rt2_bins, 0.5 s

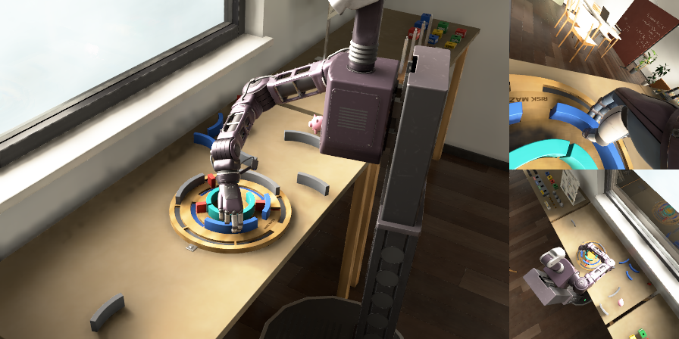R 307 156 842, -1 0 -100, -45 89 1, 16, tips 12 25 105, 19 53 106, 5 53 105, -8 34 52, -16 31 49. Base. Camera -62 1299 1847, 22 -79 -56, -96 -29 3

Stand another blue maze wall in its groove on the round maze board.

0 144 94 148 128 128 96 164 129 126 128 128 130 128 128 130 128 128 128 130 126 130 129 128 128 128
